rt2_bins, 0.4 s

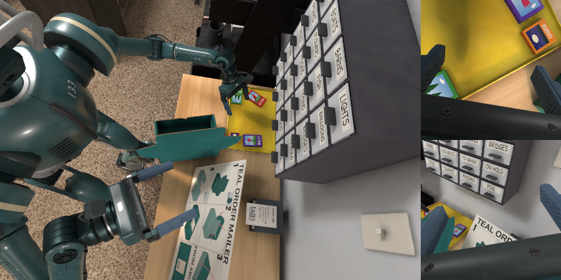R 440 -86 459, 74 67 -7, 65 -67 36, 110. L 536 371 94, 50 -28 -82, -46 -89 2, 103. Base. Camera 477 -143 917, -1 36 -93, 95 29 10

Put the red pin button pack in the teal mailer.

0 128 128 128 128 128 128 0 167 189 115 134 139 167 17 128 128 128
